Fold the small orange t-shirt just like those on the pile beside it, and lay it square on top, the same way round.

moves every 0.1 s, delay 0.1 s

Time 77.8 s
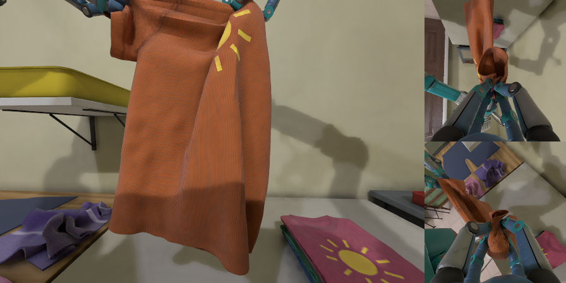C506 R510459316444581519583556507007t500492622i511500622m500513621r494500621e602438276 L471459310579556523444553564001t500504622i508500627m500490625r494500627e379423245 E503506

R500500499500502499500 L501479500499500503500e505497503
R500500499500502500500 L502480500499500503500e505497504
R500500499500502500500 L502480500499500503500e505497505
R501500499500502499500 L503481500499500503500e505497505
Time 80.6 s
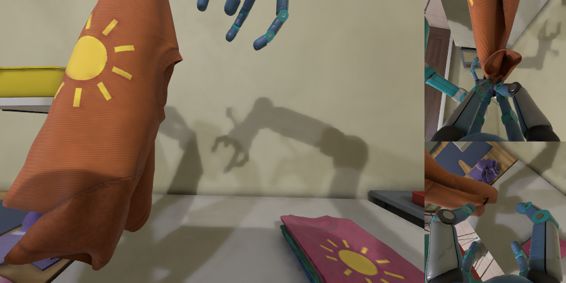C506 R510461316448582523584554501086t500450623i550500623m500550623r449500623e602436275 L477436311571567521437548561001t500504622i508500627m500490625r494500627e387420253 E503506

hold
L501497499
hold
hold
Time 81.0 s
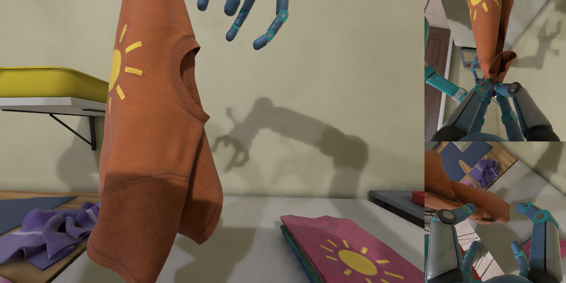C506 R510461316447582523584554501086t500451623i550500623m500550623r450500623e602436275 L477435311571567521437548561001t500504622i508500627m500490625r494500627e387419253 E503506

hold
hold
R504495498500501501500 L500498499
R509491498 L501496499
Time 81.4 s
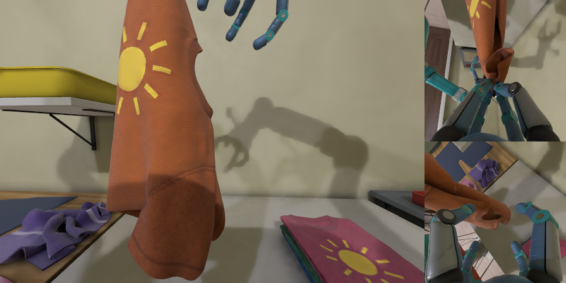C506 R510461316447582523584554501086t500451623i550500623m500550623r450500623e602436275 L477435311571567521437548562001t500504622i508500627m500490625r494500627e387419253 E503506

R511488498500501501500 L502495499
R512488498500502502500 L502495499
R513488498500502502500 L501494500
R514489497499501502500 L501494500500500499500
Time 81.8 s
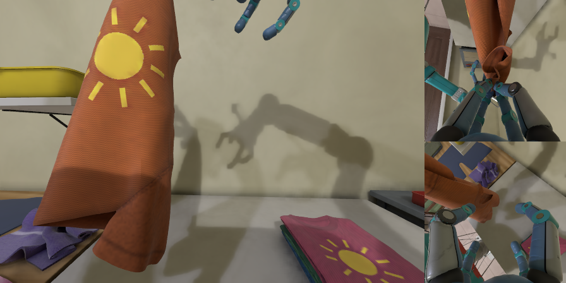C506 R515456316446581524583556499086t500451623i550500623m500550623r450500623e605436273 L478434311571567521437548561001t500504622i508500627m500490625r494500627e388419253 E503506

R515489497499502503500 L502494500
R516490497500502503500e514499489 L502494500
R517492496500502503500 L502494499
R517493496500502503500 L502493499501500500500
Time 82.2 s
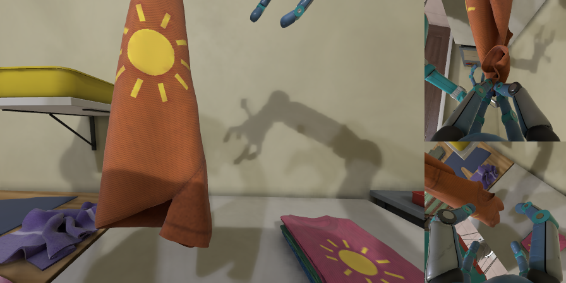C506 R521452315444579525581559496086t500451623i550500623m500550623r450500623e611436269 L479432311572566521438548561001t500504622i508500627m500490625r494500627e389418253 E503506

R517495497499502503500 L502493500
R518498497499503504500 L502493500500500499500
R518500496499503505500 L502493500
R518502495499503505500 L502492500
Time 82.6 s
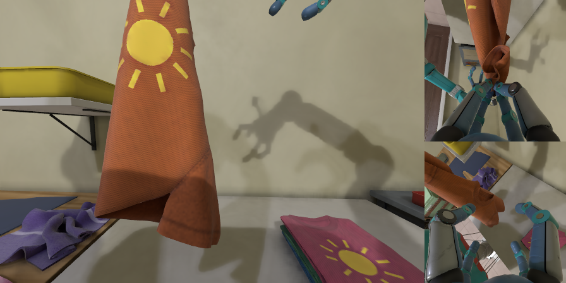C506 R529451314440576526577563493086t500451623i550500623m500550623r450500623e618438264 L480430312572566521438548562001t500504622i508500627m500490625r494500627e390417254 E503506

R518503495498503506500 L502492499
R518505495498503506500 L502493499
R518507494499503506500 L502493500501500499500
R517508494499503505500 L502493500
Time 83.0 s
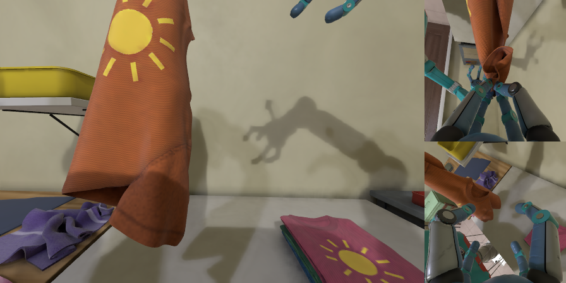C506 R537453312435571528571570488086t500451623i550500623m500550623r450500623e626442258 L480427312572566521438549561001t500504622i508500627m500490625r494500627e392417254 E503506

R517509494499503505500 L502493499
R516511494499503505500 L502493500
R516513494498503505500 L502493500
R515513495498503505500 L502494500
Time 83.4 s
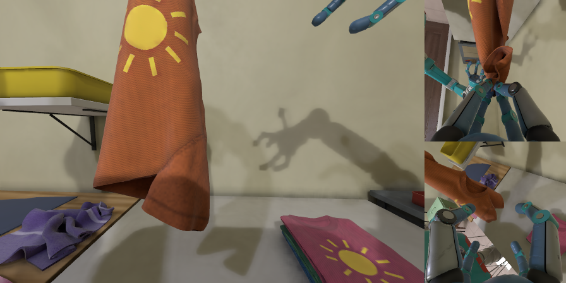C506 R544457309431566530564575484086t500451623i550500623m500550623r450500623e633447251 L481424312573565522438549562001t500504622i508500627m500490625r494500627e393416254 E503506

R513514495499503505500 L501494500
R512514494499502504500 L501494499500500499500
R512514494499502504500 L501495499
R511514495499502504500 L501495500
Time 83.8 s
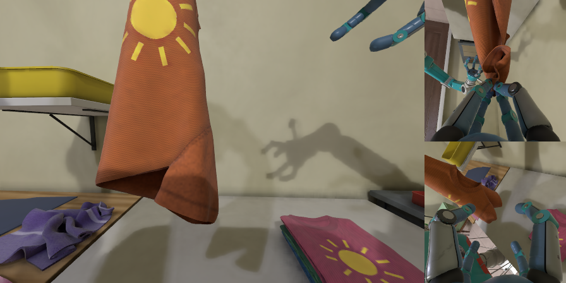C506 R550464307428561532558579479086t500451623i550500623m500550623r450500623e639451243 L482422312573565521439549562001t500504622i508500627m500490625r494500627e394415255 E503506

R510513496499502503500 L501495500
R508511496500501502500 L501496499
R504506497500501502500 L501497499
R501502498
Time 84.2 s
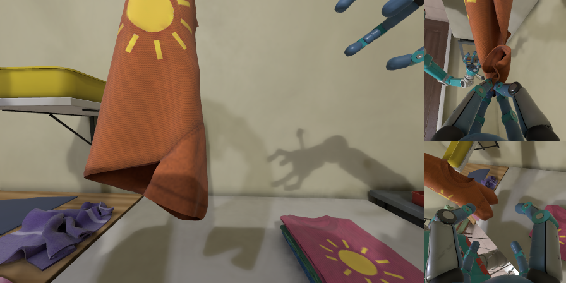C506 R554470306425558533553582477086t500451623i550500623m500550623r450500623e642454236 L483421313573564521439549562001t500504622i508500627m500490625r494500627e395415255 E503506

hold
hold
hold
hold
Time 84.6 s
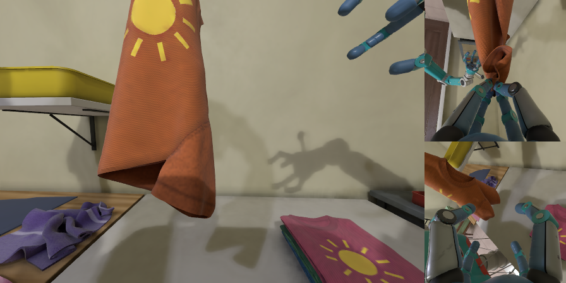C506 R555471306425557533552582477086t500451623i550500623m500550623r450500623e642454235 L483421313574564521439549562001t500504622i508500627m500490625r494500627e395415255 E503506

hold
hold
hold
hold
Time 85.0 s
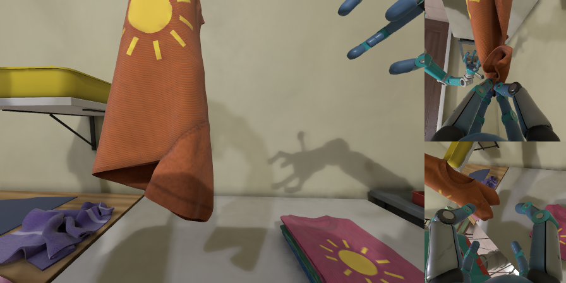C506 R555471306425557533552582477086t500451623i550500623m500550623r450500623e642454235 L483421313573564521439549562001t500504622i508500627m500490625r494500627e395415255 E503506

hold
hold
hold
hold
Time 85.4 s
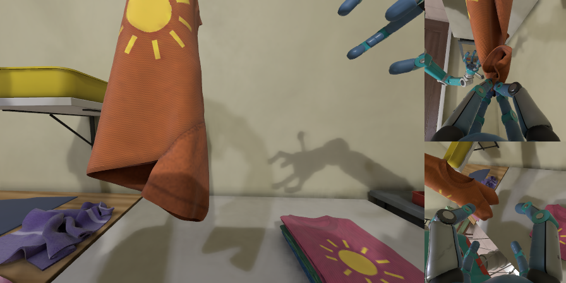C506 R555471306425557533552582477086t500451623i550500623m500550623r450500623e642454235 L483421313573564521439549562001t500504622i508500627m500490625r494500627e395415255 E503506

hold
hold
hold
hold
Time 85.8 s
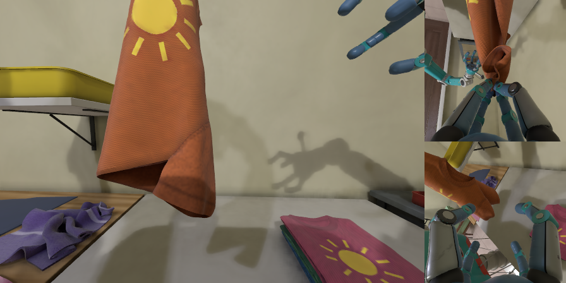C506 R555471306425557533552582477086t500451623i550500623m500550623r450500623e642454235 L483421313574564521439549562001t500504622i508500627m500490625r494500627e395415255 E503506

hold
hold
hold
hold
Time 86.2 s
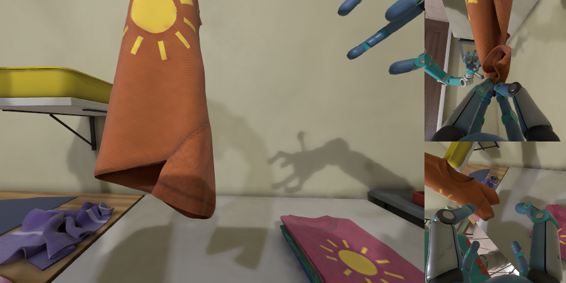C506 R555471306425557533552582477086t500451623i550500623m500550623r450500623e642454235 L483421313574564521439549562001t500504622i508500627m500490625r494500627e395415255 E503506

hold
hold
hold
hold
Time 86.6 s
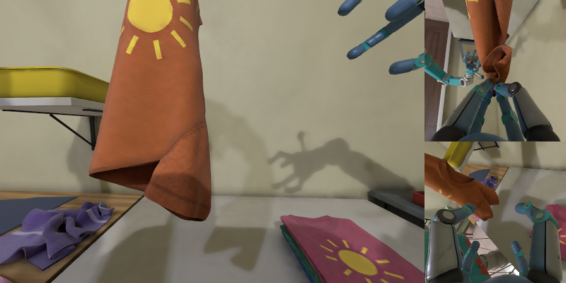C506 R555471306425557533552582477086t500451623i550500623m500550623r450500623e642454235 L483421313574564521439549562001t500504622i508500627m500490625r494500627e395415255 E503506

hold
hold
hold
hold
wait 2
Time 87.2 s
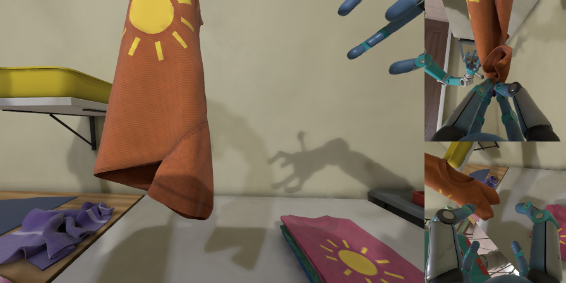C506 R555471306425557533552582477086t500451623i550500623m500550623r450500623e642454235 L483421313574564521439549562001t500504622i508500627m500490625r494500627e395415255 E503506

hold
hold
hold
hold
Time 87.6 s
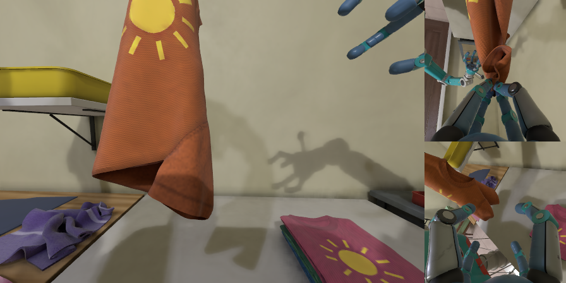C506 R555471306425557533552582477086t500451623i550500623m500550623r450500623e642454235 L483421313574564521439549562001t500504622i508500627m500490625r494500627e395415255 E503506

hold
R498501500496501500500t500503500i496500500m500495500r504500500
R496504500492502500500t500504500i495500500r505500500
R495505500491503501500t500500501i499500500m500499500r501500500
R495506500490503501500t500507500i489500499m500489499r511500499
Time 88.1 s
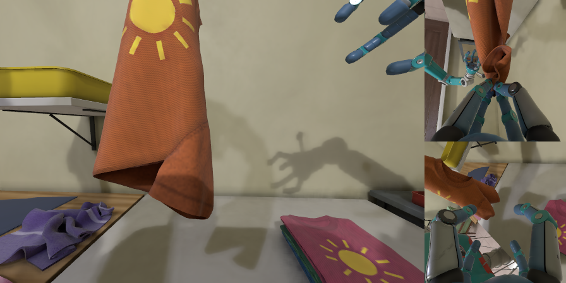C506 R553472306426559530552580470079t500453623i547500623m500546623r454500623e642454237 L483421313574564521439549562001t500504622i508500627m500490625r494500627e395415255 E503506

R495506500489503501500t500502500i498500500m500499500r501500500e496497509
R494507500489503501500t500507499i490500499m500490499r510500499
R493507500488504501500t500498500i503500500m500504500r497500500
R493508500487504501500t500498500
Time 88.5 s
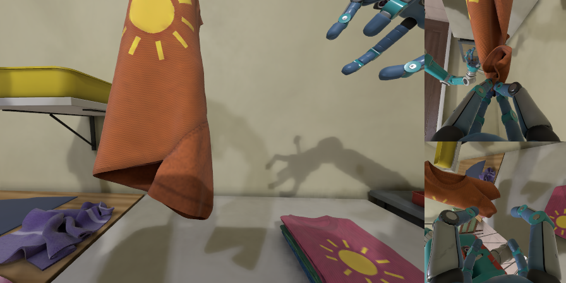C506 R551476306426563524548575454069t500458623i540500623m500540622r460500623e640454241 L483421313574564522439549562001t500504622i508500627m500490625r494500627e395415255 E503506

R493508500486504501500m500505501
R492508500486504501500
R492509501486505501500
R492510501485505501500
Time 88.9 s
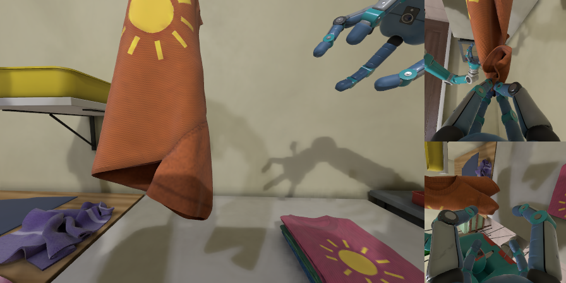C506 R548480306426565515543564436076t500455623i544500623m500545623r456500623e638454247 L483421313573564522439549562001t500504622i508500627m500490625r494500627e395415255 E503506

R492510500484505501500
R492510500484505501500
R492511500484505501500
R491511501483505501500
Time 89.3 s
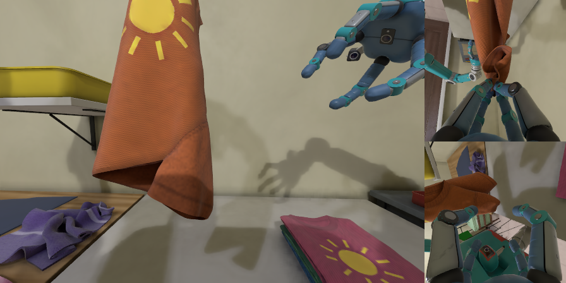C506 R544485307425566504537547420076t500455623i544500623m500545623r456500623e636455253 L483421313573564522439549562001t500504622i508500627m500490625r494500627e395415255 E503506

R491511501483505502500
R491511501482505502500
R491511500482506501500e492503513
R491512500482506501500e492502512
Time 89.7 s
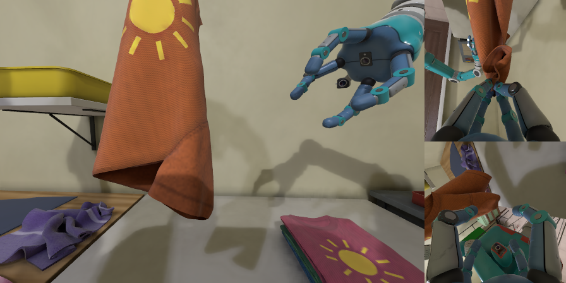C506 R540490307423564492529524407076t500455623i544500623m500545623r455500623e633457259 L483421313573564522439549562001t500504622i508500627m500490625r494500627e395415255 E503506

R491512501483506501500
R490512501482505502500
R490512500482505502500
R491512500482506501500
